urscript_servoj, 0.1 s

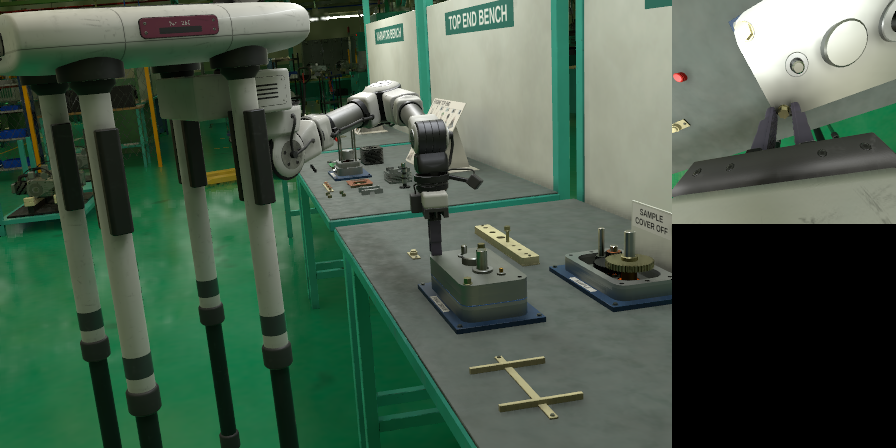R joints -16 102 91 136 82 81 -84, 442 -266 914, 0 0 -100, -58 -82 0, 21. Torso joints 637. Base. Camera -461 -1304 1309, 53 82 -23, 83 -56 -9
servoj([-0.2721, 1.7720, 1.5876, 2.3742, 1.4398, 1.4135, -1.4745])
rq_move(207)
set_torso([0.637])
set_base([0.000, 0.000, 0.0000])

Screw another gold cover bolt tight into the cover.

servoj([-0.2723, 1.8073, 1.6017, 2.3753, 1.4257, 1.3777, -1.9758])
set_base([0.000, 0.000, -0.0002])
